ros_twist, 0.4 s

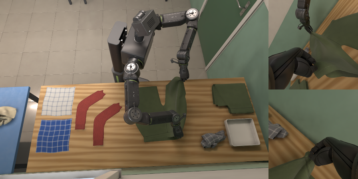R 518 -460 927, 21 7 -98, 53 -85 5, 0, tips 16 43 101, 19 52 106, 4 43 103, -10 42 102, -23 43 92. L 425 -68 1023, 18 7 -98, -35 94 0, 0, tips 14 -40 102, 18 -51 106, 3 -50 106, -11 -43 102, -23 -44 92. Base. Camera 255 -736 2217, -12 36 -92, 95 31 0

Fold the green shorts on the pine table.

right_twist: {linear: {x: -0.081, y: -0.029, z: 0.017}, angular: {x: 0.03, y: -0.09, z: 0.00}}
right_gripper: {position: 0.000}
right_thumb: {thumb_x: 0.000, thumb_y: 0.000, thumb_z: 0.000}
right_index: {index_x: 0.000, index_y: 0.000, index_z: 0.000}
right_middle: {middle_x: 0.000, middle_y: 0.000, middle_z: 0.000}
right_ring: {ring_x: 0.000, ring_y: 0.000, ring_z: 0.000}
right_little: {little_x: 0.000, little_y: 0.000, little_z: 0.000}
left_twist: {linear: {x: -0.133, y: -0.051, z: 0.029}, angular: {x: 0.04, y: -0.08, z: 0.00}}
left_gripper: {position: 0.000}
left_thumb: {thumb_x: 0.000, thumb_y: 0.000, thumb_z: 0.000}
left_index: {index_x: 0.000, index_y: 0.000, index_z: 0.000}
left_middle: {middle_x: 0.000, middle_y: 0.000, middle_z: 0.000}
left_ring: {ring_x: 0.000, ring_y: 0.000, ring_z: 0.000}
left_little: {little_x: 0.000, little_y: 0.000, little_z: 0.000}
cmd_vel: {linear: {x: 0.000, y: 0.000}, angular: {z: 0.000}}
